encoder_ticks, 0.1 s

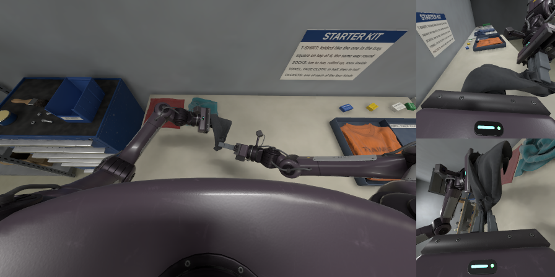R joints 57 63 -122 112 27 17 -67, 377 -64 239, 39 89 -24, 30 -37 -88, 7. L joints 26 15 -31 70 -67 10 173, 486 -76 250, 0 -97 -24, -97 5 -22, 4. Torso joints 943. Base. Head 0 63. Camera 118 -2 813, 45 0 -89, 0 -100 0
2698,2768,662,3325,2352,2237,1282,7,2343,2219,1700,2843,1281,2166,4015,4,943,0,0,2048,2047,2765

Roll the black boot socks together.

2683,2705,666,3228,2369,2311,1236,0,2347,2218,1700,2840,1279,2168,4018,0,943,0,0,2048,2048,2765
